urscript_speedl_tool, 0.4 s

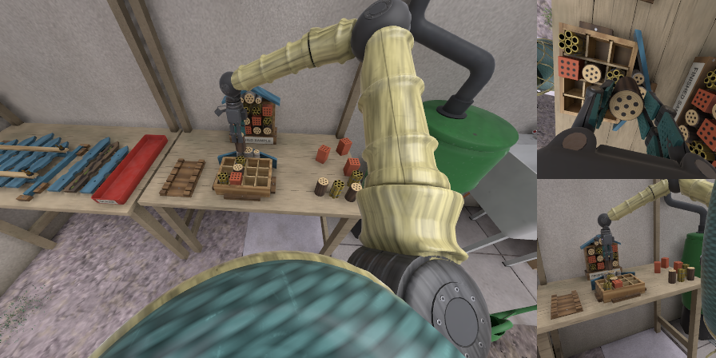R -142 516 716, 0 100 0, 13 0 99, 50. Head -26 49. Camera 736, 0 76 65, 100 0 0

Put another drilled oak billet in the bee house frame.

speedl(in_tool([0.140, -0.081, 0.059, -0.01, -0.01, -0.13]), a=5)
rq_move(164)
set_head([0.00, 0.00])
